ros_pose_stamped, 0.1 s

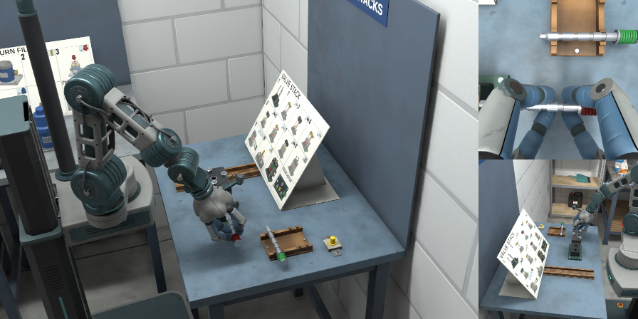R 335 -299 69, 42 -3 -91, -69 -66 -30, 20, tips 0 -19 157, 19 0 156, 0 20 157, -19 0 157. Base. Camera 3 -1466 1080, 25 80 -54, 94 -33 -5
pose: {position: {x: 0.3347, y: -0.2994, z: 0.0686}, orientation: {x: -0.889, y: 0.404, z: -0.202, w: 0.076}}
gripper: {position: 0.0196}
thumb: {thumb_x: 0.0000, thumb_y: -0.0190, thumb_z: 0.1565}
index: {index_x: 0.0186, index_y: 0.0000, index_z: 0.1563}
middle: {middle_x: 0.0000, middle_y: 0.0195, middle_z: 0.1565}
ring: {ring_x: -0.0187, ring_y: 0.0000, ring_z: 0.1571}
base: {forward: 0.0000, left: 0.0000, turn_left: 0.000}

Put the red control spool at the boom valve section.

pose: {position: {x: 0.3352, y: -0.2922, z: 0.0685}, orientation: {x: -0.891, y: 0.398, z: -0.199, w: 0.085}}
gripper: {position: 0.0046}
thumb: {thumb_x: 0.0000, thumb_y: -0.0081, thumb_z: 0.1513}
index: {index_x: 0.0026, index_y: -0.0020, index_z: 0.1483}
middle: {middle_x: -0.0020, middle_y: 0.0036, middle_z: 0.1485}
ring: {ring_x: 0.0012, ring_y: -0.0010, ring_z: 0.1470}
base: {forward: 0.0001, left: 0.0000, turn_left: 0.000}
